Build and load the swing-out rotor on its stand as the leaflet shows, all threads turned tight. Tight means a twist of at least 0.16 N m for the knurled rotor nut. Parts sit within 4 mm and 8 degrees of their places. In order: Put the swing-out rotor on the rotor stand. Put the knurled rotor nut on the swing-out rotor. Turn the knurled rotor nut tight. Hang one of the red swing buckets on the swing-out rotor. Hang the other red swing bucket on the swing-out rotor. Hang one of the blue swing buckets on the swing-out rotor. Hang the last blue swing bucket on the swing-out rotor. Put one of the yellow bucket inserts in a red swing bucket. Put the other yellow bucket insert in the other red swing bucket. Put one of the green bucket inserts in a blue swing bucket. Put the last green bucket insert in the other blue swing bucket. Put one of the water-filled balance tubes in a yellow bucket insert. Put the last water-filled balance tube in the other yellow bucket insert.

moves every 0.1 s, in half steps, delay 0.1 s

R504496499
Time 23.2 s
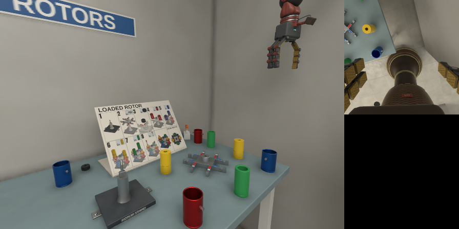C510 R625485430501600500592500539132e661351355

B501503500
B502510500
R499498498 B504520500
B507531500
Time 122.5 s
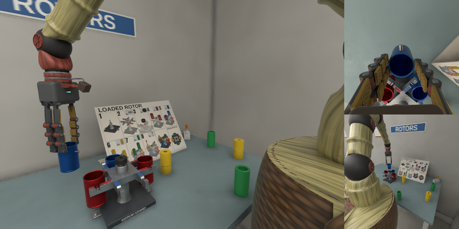C510 R422540363499600500509500600051e507416336

R591450449499464498500
R596454452499464498500
R601460455499464498500
R604468458499464496500
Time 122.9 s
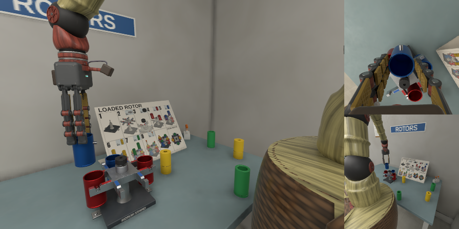C510 R442530353499600500482500598051e523401328

R606476464499464496500
R608488469499464496500
R599512476499464498500
R587534482499464498500
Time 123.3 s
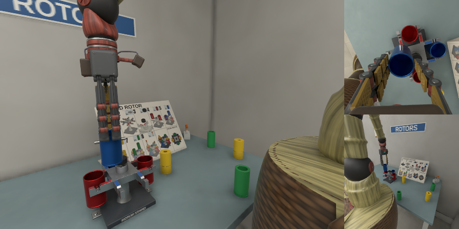C510 R464527345499600500456500590051e540391322

R556544491499470498500
R528540496499476498500
R510524499
R504506499500496500500
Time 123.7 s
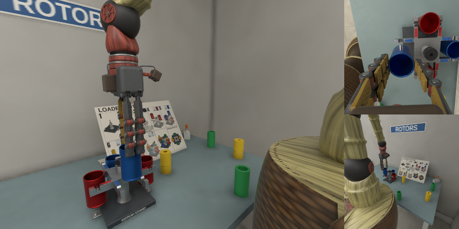C510 R474536344501600499438501579051e544391322

R504494499
hold
hold
hold
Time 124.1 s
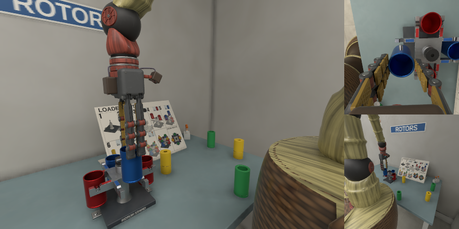C510 R475537344500600499438501578051e543391322

R500502500
R499506498502500499500
R501512498
R502518499
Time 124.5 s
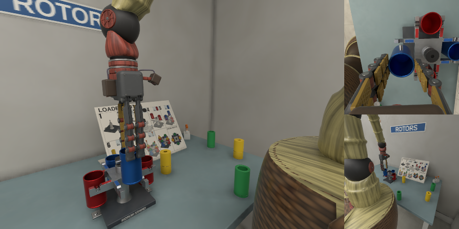C510 R474538344501600500438501578051e542392322

R504530499
R502540499
R504546499
R502544499
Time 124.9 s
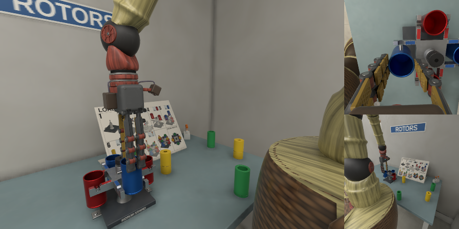C510 R474546344501600500438501579051e538395324

R502536499
R504528499
R504520499
R504514499
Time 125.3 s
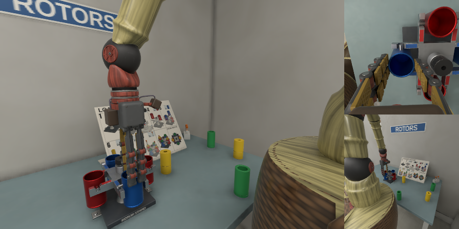C510 R474555344501600500438501578051e532399325

R502508499
R502504499
R502500499
hold
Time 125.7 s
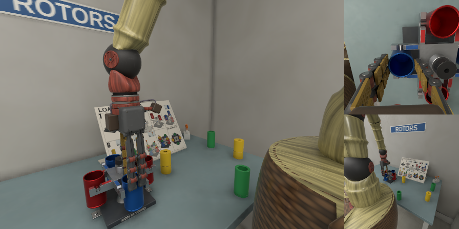C510 R474557344501600500438501579051e531401326

hold
R502498499500498500512
hold
hold
hold
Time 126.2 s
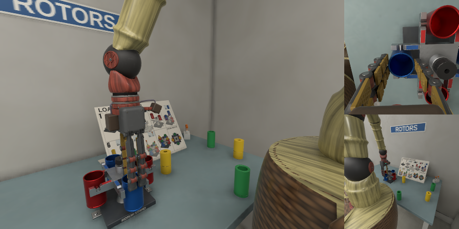C510 R474557344501600500438501578051e530401326

hold
hold
hold
hold
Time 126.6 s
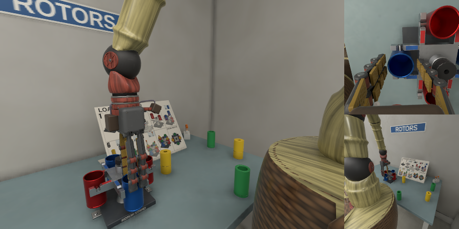C510 R474557344501600500438501578063e530401326

hold
hold
R506478500500502500500
R512460507500506500500
R535454525501514502500
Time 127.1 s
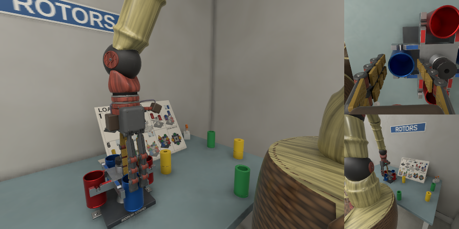C510 R474556344501600500438501578063e531400326

R559458543500522500500
R578468558500526500500
R585478566500526500500
R588486569502528499500
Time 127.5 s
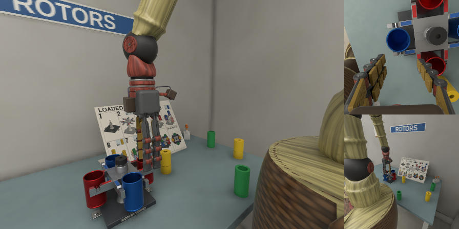C510 R485547352500600499450500586063e543394328

R588490569501528498500
R590494569501528498500
R592496570501528498500
R592496570501528498500
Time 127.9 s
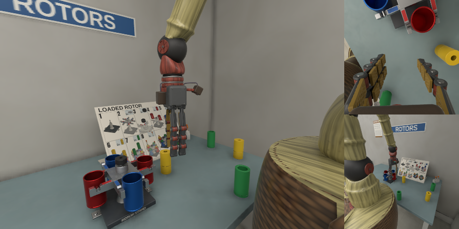C510 R503546367500600499468501595063e553391332

R592498568501528498500
R590500571504528499500
R590500571504528499500
R592502568501528498500
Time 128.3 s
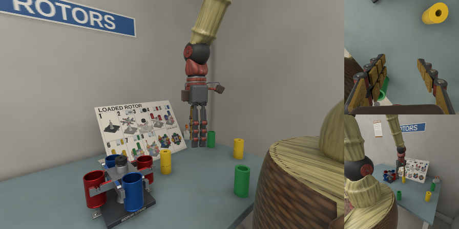C510 R522546382499600499489501599063e561390337

R592504568501528498500
R590506571503528497500
R590506571503528497500
R592506570501528498500
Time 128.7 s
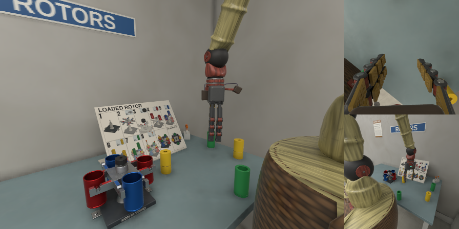C510 R541547397499600499510501600063e568391344

R592508570501528498500
R592510570503528497500
R590512569503528497500
R587514568501528498500
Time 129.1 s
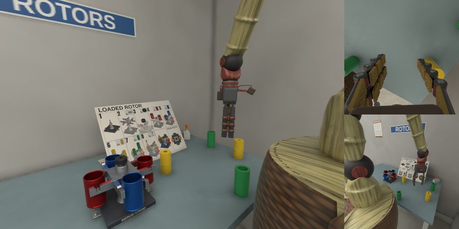C510 R560549412499600499530501595063e575394353

R582518565501528498500
R566520551501524498500
R543520533501518498500
R521510514503510497500
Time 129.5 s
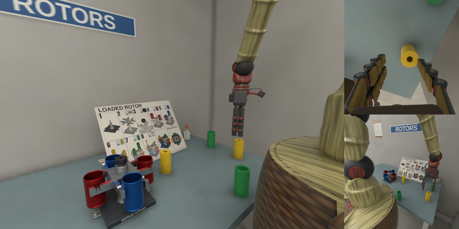C510 R577553426499600499548501588063e582399364

R507502504
hold
hold
hold
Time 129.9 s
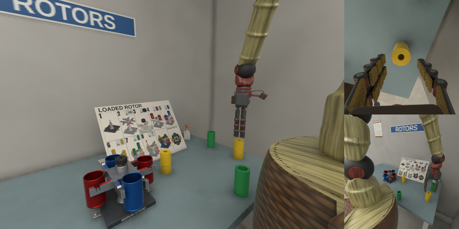C510 R580555428500600500552500585063e583400366

hold
R498498499
hold
R498498499
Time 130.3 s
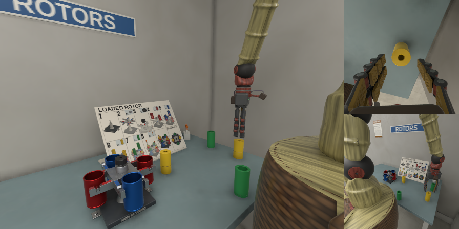C510 R579555428500600500552500585063e583401366

hold
hold
hold
R498504499
R496514501
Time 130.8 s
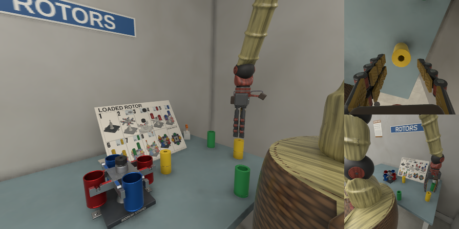C510 R579555428500600500552500585063e582401366

R498524501
R499528498
R501526498
R501520498500500500475
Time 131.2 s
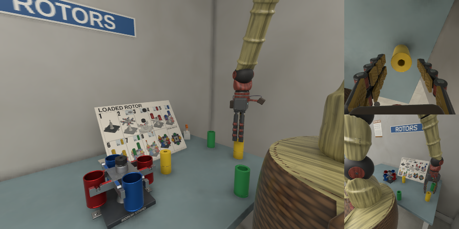C510 R579561428500600500552500585063e582404370

R499514498
R499508498
hold
hold
